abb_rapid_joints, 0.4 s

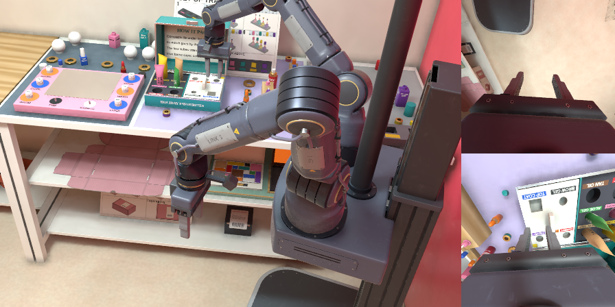R joints 5 48 -31 68 2 58 54, 556 -431 888, 1 -5 -100, 98 19 0, 31. L joints 77 13 66 128 -43 51 18, 311 311 927, 0 0 -100, 0 100 0, 60. Torso joints 513. Base. Camera -24 1056 1749, 25 -75 -61, -94 -35 5
T_ROB_R: MoveAbsJ [4.7,48.0,-30.8,67.8,2.4,57.9,53.6], vmax, fine, tool0;
T_ROB_R: g_MoveTo 30.7;
T_ROB_L: MoveAbsJ [76.8,13.0,66.5,128.2,-42.5,50.7,17.8], vmax, fine, tool0;
T_ROB_L: g_MoveTo 60.1;
Set_torso [512.8];
Set_base [0.0,0.0,0.0];

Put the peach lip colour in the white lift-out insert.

T_ROB_R: MoveAbsJ [-5.9,37.6,-42.9,93.8,-3.8,42.3,67.8], vmax, fine, tool0;
T_ROB_L: MoveAbsJ [76.7,13.1,66.4,128.1,-42.6,50.8,17.9], vmax, fine, tool0;
